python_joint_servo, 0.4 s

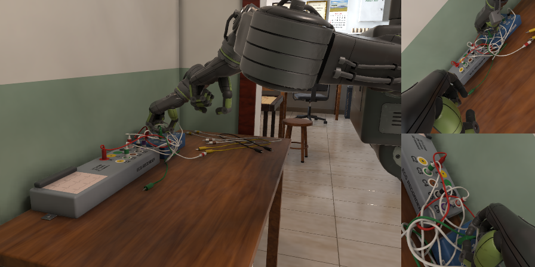R joints 98 21 -114 73 69 -35 35, 664 -71 81, 19 -8 -98, 85 52 13, 2, tips 17 33 108, 19 55 109, 7 45 63, -10 42 56, -22 42 51. L joints 97 55 -80 130 70 -81 61, 424 152 193, -1 0 -100, -97 25 1, 13, tips 17 -27 107, 17 -67 108, 6 -43 74, -10 -40 66, -21 -39 59. Torso joints 336. Base. Camera 202 892 333, 31 -92 -23, -95 -32 1
right.servo_j([1.705, 0.375, -1.986, 1.271, 1.212, -0.616, 0.614])
right.gripper.move(0.002)
right.move_thumb(0.017, 0.033, 0.108)
right.move_index(0.019, 0.055, 0.109)
right.move_middle(0.007, 0.045, 0.063)
right.move_ring(-0.010, 0.042, 0.056)
right.move_little(-0.022, 0.042, 0.051)
left.servo_j([1.685, 0.957, -1.405, 2.263, 1.227, -1.416, 1.073])
left.gripper.move(0.013)
left.move_thumb(0.017, -0.027, 0.107)
left.move_index(0.017, -0.067, 0.108)
left.move_middle(0.006, -0.043, 0.074)
left.move_ring(-0.010, -0.040, 0.066)
left.move_little(-0.021, -0.039, 0.059)
torso.move(0.336)
base.move(0.000, 0.000, 0.000)

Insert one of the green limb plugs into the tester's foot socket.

right.servo_j([1.727, 0.404, -2.002, 1.376, 1.133, -0.640, 0.724])
right.gripper.move(0.000)
right.move_thumb(0.020, 0.054, 0.094)
right.move_index(0.023, 0.034, 0.094)
right.move_ring(-0.010, 0.042, 0.057)
right.move_little(-0.021, 0.042, 0.051)
left.servo_j([1.683, 0.957, -1.406, 2.263, 1.224, -1.414, 1.074])
left.move_thumb(0.017, -0.027, 0.106)
left.move_index(0.017, -0.068, 0.108)
left.move_middle(0.006, -0.044, 0.074)
torso.move(0.337)
